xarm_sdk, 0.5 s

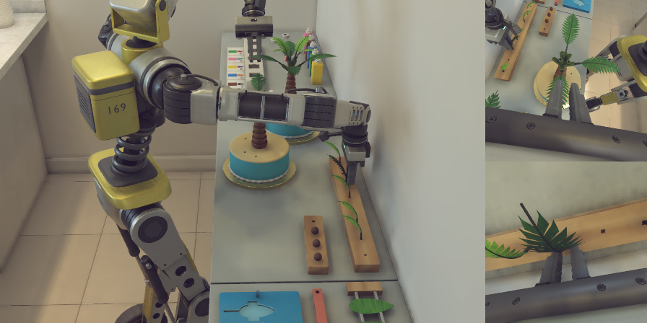R 528 -257 50, 0 0 -100, 48 88 0, 14. L 403 70 328, -32 -63 -71, -88 47 -2, 11. Base. Camera -409 -1335 1001, 40 74 -54, 87 -48 -1
right.set_servo_cartesian([528.4, -257.0, 50.1, -179.9, 0.1, 151.4])
right.set_gripper_position(110)
left.set_servo_cartesian([402.9, 69.7, 328.4, -178.4, -44.7, -119.4])
left.set_gripper_position(85)
base.move(0.0, 0.0, 0.0)

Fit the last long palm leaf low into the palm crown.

right.set_servo_cartesian([527.8, -255.8, 42.6, -179.9, 0.1, 151.4])
right.set_gripper_position(48)
left.set_servo_cartesian([402.9, 69.8, 328.2, -178.4, -44.8, -119.4])
base.move(-0.1, 0.0, 0.0)
